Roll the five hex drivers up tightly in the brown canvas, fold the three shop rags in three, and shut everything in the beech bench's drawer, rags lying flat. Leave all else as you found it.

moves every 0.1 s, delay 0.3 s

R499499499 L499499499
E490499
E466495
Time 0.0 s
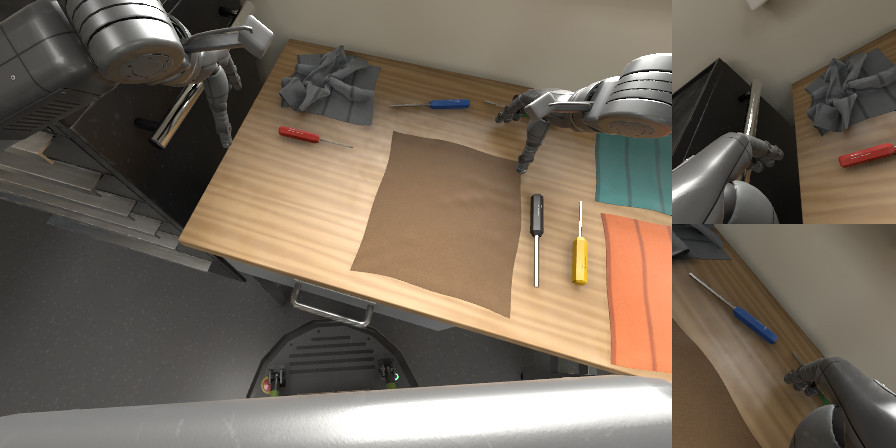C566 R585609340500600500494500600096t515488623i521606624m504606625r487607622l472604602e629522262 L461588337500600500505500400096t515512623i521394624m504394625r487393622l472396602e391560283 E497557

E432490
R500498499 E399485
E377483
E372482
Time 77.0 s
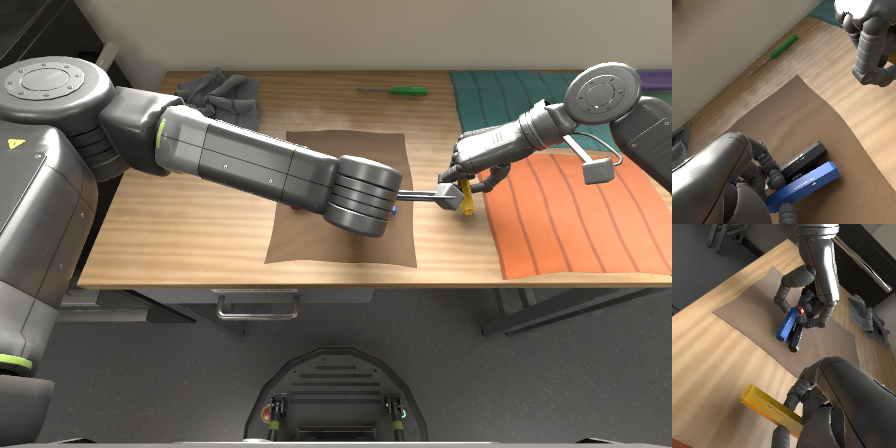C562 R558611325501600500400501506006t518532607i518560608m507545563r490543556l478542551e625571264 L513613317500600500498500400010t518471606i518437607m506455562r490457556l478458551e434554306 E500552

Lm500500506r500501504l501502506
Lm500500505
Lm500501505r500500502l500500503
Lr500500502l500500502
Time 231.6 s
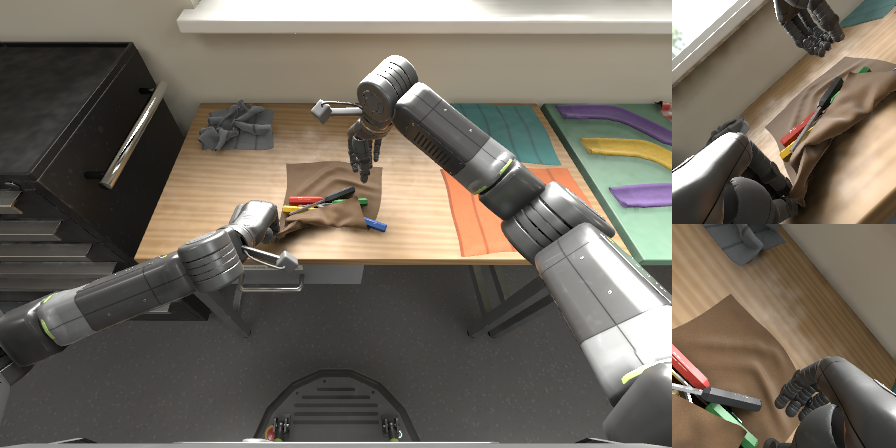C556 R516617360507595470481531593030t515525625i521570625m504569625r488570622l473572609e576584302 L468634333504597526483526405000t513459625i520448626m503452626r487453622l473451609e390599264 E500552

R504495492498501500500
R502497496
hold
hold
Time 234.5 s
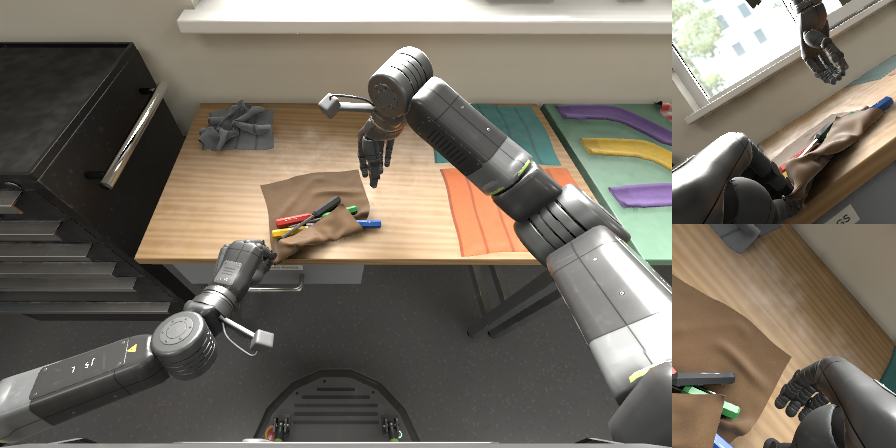C556 R519614355506594466484535592030t515525625i521570625m504569625r488570622l473572609e579584302 L469633317524581553486557419000t513459625i520448626m503452626r487453622l473451609e381599239 E500552

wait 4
Lt504483493i501511496m501503497r500496500l499496500
Lt503499497i501498499m501491499r500490500l498490501
Lt501513499i501487500m501485500r499478502l499484501
Lt501516500i499484499m501482501r500486500l500484500
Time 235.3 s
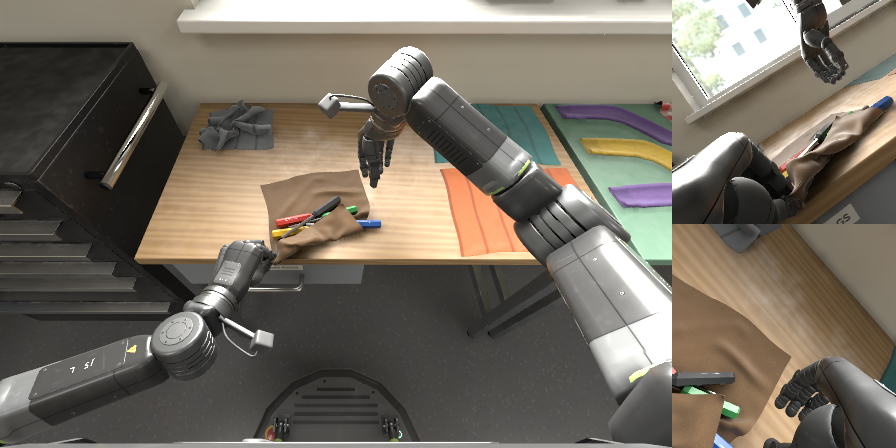C556 R519614355506594466484535592030t515525625i521570625m504569625r488570622l473572609e579584302 L469633317524581553486557419000t514459625i520448626m503451626r487452622l473450609e381599239 E500552

Lt500515501i500486499m501488500r501492499l501490499
Lt500506500i500494499r501497499l501494499
Li500499500m500499499r500497500
L500499499
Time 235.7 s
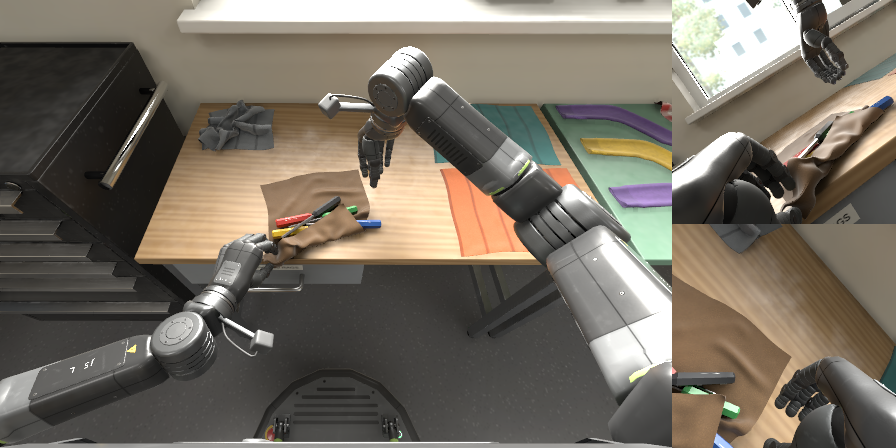C556 R519614355506594466484535592030t515525625i521570625m504569625r488570622l473572609e579584302 L469633317524581553486557419022t515472624i521435626m504434626r487434622l472433610e381599239 E500552

hold
L500498498
L499498498
L499499498
L499499498
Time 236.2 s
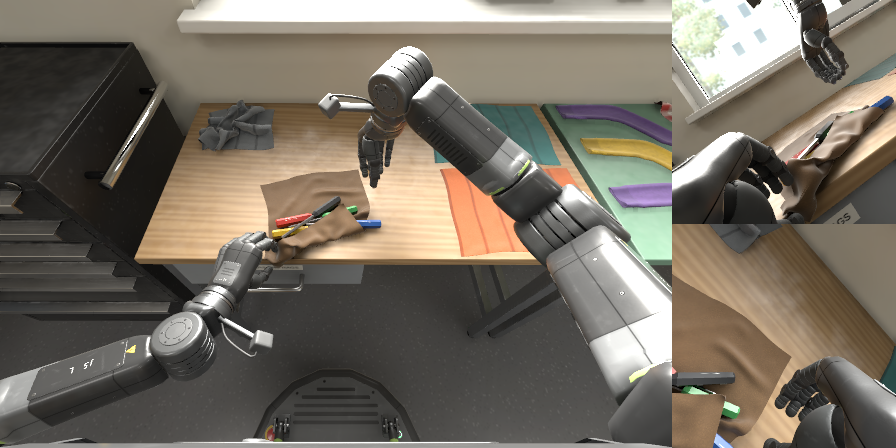C556 R519614355506594466484535592030t515525625i521570625m504569625r488570622l473572609e579584302 L468633316524581553485557419028t515475624i521432625m504432625r488431622l472429609e381599239 E500552

L499498498
L498497498
L497495499499500500500
L493490501498499500500
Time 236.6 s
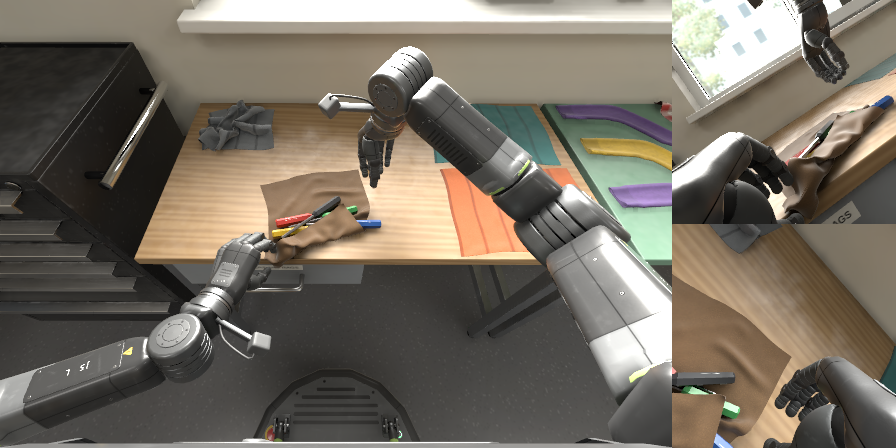C556 R519614355506594466484535592030t515525625i521570625m504569625r488570622l473572609e579584302 L468633316524581553485557419028t515475624i521432625m504432625r488431622l472429609e380598239 E500552

L489485503496498500500
L487481507494497499500
L485478511492496499500
L487479519491494500500
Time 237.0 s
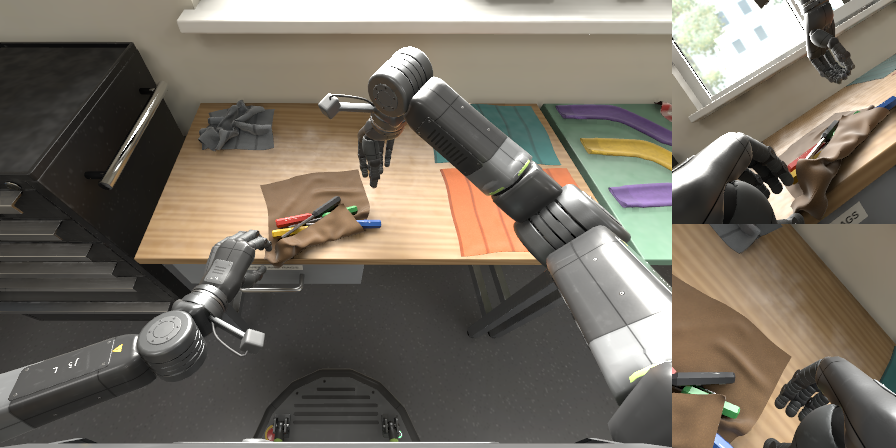C556 R519614355506594466484535592030t515525625i521570625m504569625r488570622l473572609e579584302 L465630316523582552486556418028t515475624i521432625m504432625r488431622l472429609e379596239 E500552

R501499500 L492483526490494500500
R500500501501501501500 L497488535488494500500
R499500503502501502500 L502491542487494501500e516504543
R497501507505501503500 L504493546486493501500
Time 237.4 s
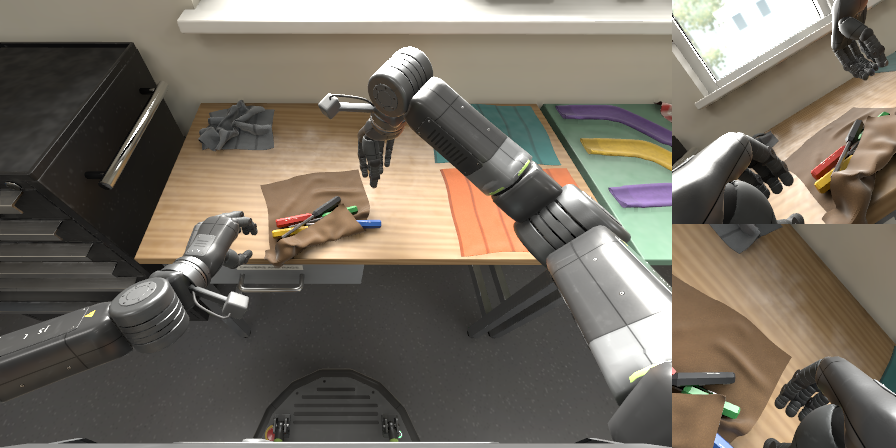C556 R520614355506594466484535592030t515525625i521570625m504569625r488570622l473572609e579584302 L459622324520589542494544410028t515475624i521432625m504432625r488431622l472429609e376589247 E500552

R496502511507501505500 L505494547486493500500
R494503513509501506500 L506498544487493499500
R493503515511501507500 L508500541488493499500
R491504516512501508500 L509505536489494499500
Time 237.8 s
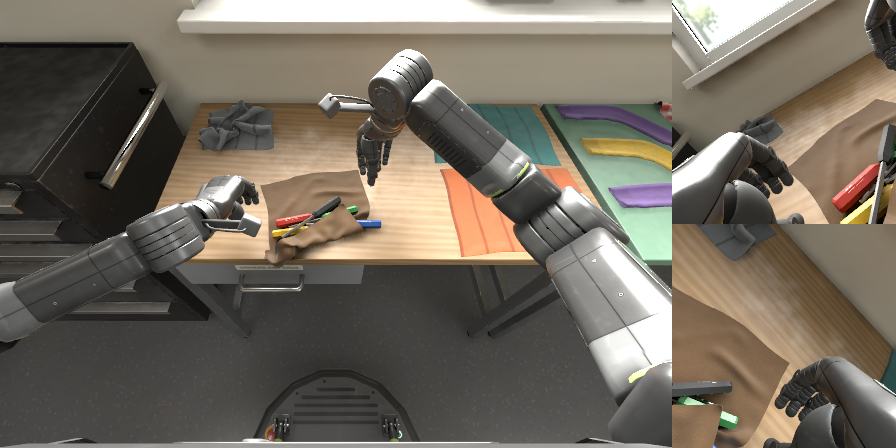C556 R518615358502596472484528595030t515525625i521570625m504569625r488570622l473572609e579585301 L459620342517595525503524403028t515475624i521432625m504432625r488431622l472429609e385591265 E500552

R492505517512501509500 L510509531490494499500
R492506516510500508500 L509513525492495500500e523501523
R493507514509500506500 L508515520494496500500e519501517
R494510512507500505500 L505516513497497500500e514503509
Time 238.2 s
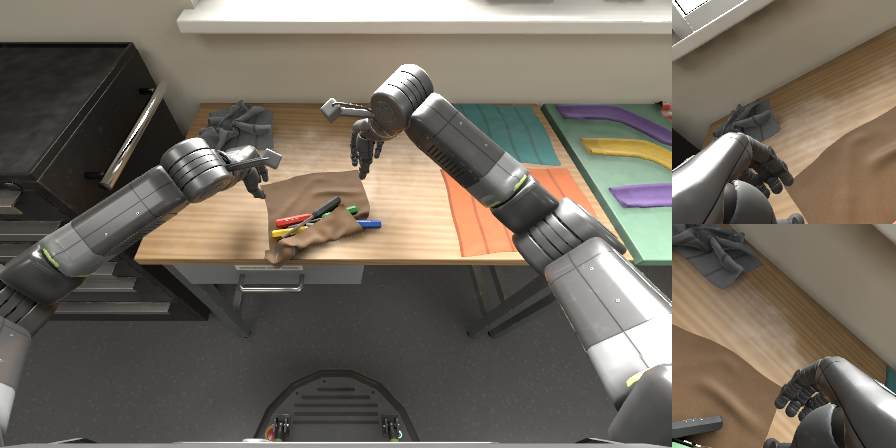C556 R513617366490599487483511598030t515525625i521570625m504569625r488570622l473572609e580589298 L463622358517598509512507401028t515475624i521432625m504432625r488431622l472429609e397593279 E500552

R495513509 L503516507498498499500
R497515506502501501500 L501515502
R497516505 L501513500
R499516503 L501509499
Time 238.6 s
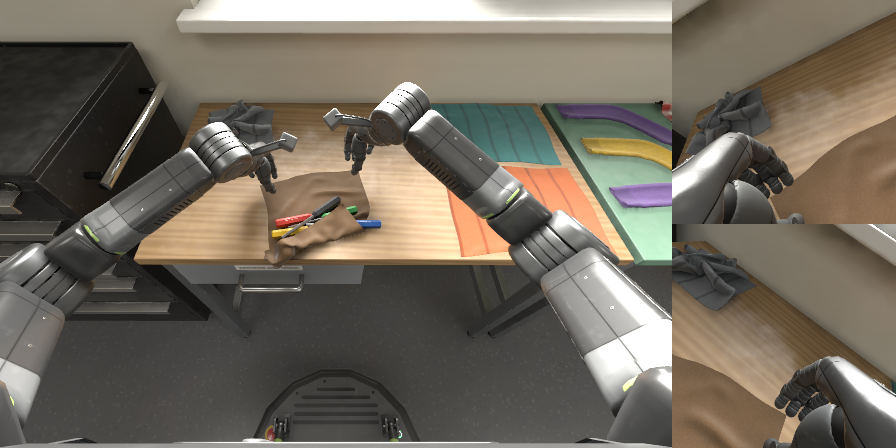C556 R511621372484599496483501599030t515525625i521570625m504569625r488570622l473572609e580592297 L465628363517598503516501401028t515475624i521432625m504432625r488431622l472429609e402593284 E500552

R500516502 L500505499
R501516500 L500502499
R500514499
R500510499
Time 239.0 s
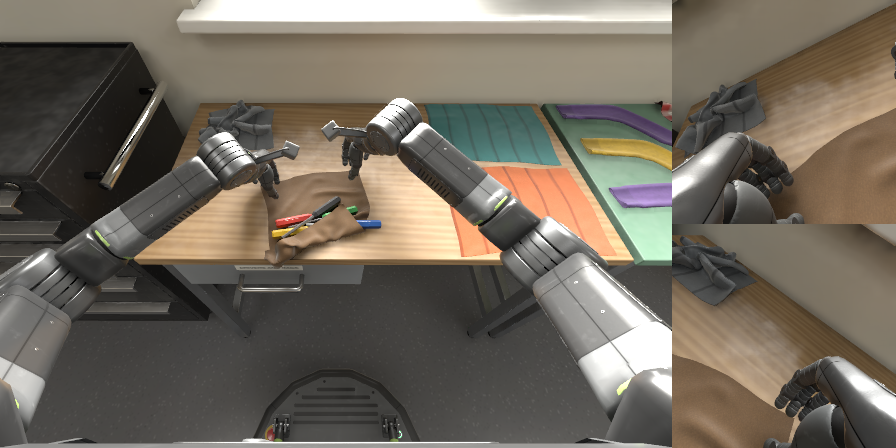C556 R510629374484599497484500599030t515525625i521570625m504569625r488570622l473572609e577595296 L465634364518598503517500401028t515475624i521432625m504432625r488431622l472429609e404595283 E500552

R500506499 L501499499
hold
hold
hold
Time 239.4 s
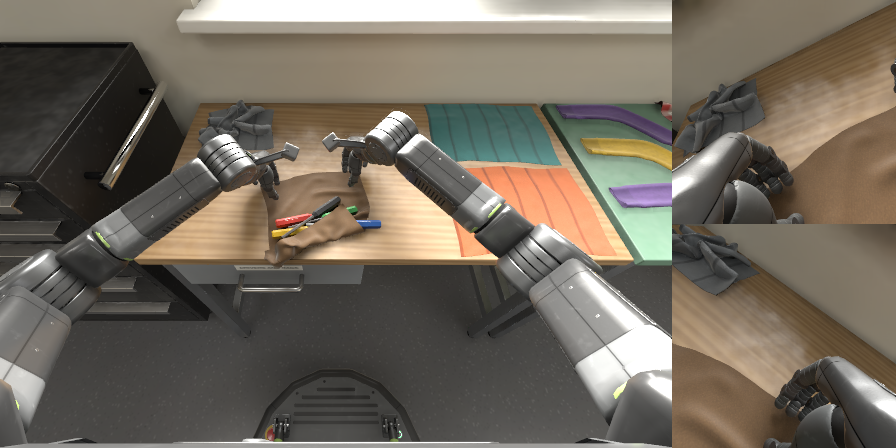C556 R510634374483599497484500599030t515525625i521570625m504569625r488570622l473572609e577596295 L465634364518598503517500401028t515475624i521432625m504432625r488431622l472429609e404596283 E500552

hold
hold
hold
hold
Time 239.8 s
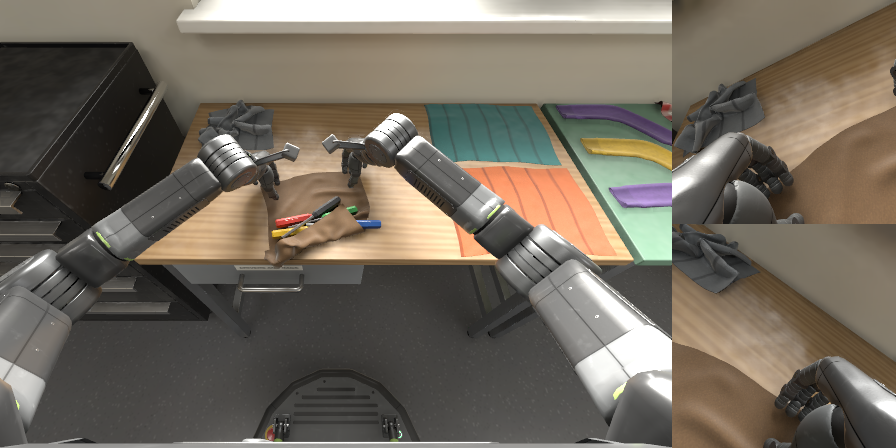C556 R510634374484599497484500599030t515525625i521570625m504569625r488570622l473572609e576597294 L465634364518598503517500401028t515475624i521432625m504432625r488431622l472429609e404596283 E500552

hold
R500500499
L500500499
R500501499 L501501499
R500501499 L501501499
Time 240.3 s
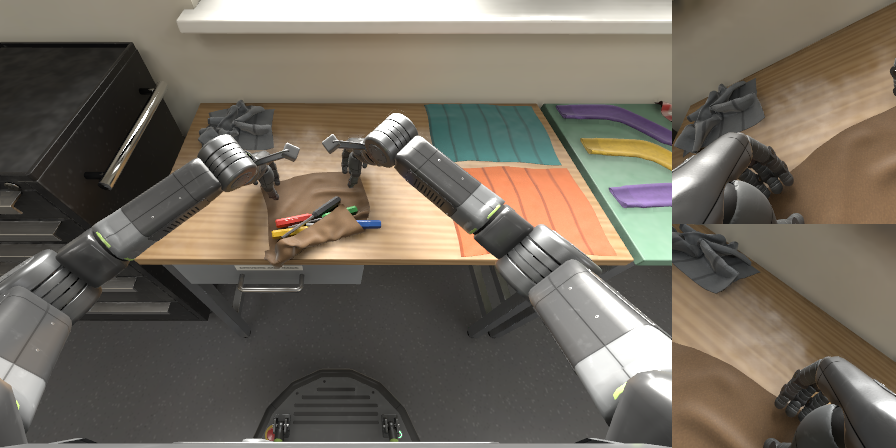C556 R510634374483599497484500599030t515525625i521570625m504569625r488570622l473572609e576597294 L465634364518598503517500401028t515475624i521432625m504432625r488431622l472429609e404596283 E500552

R500501499 L501501500
R500501499
L500500499
hold
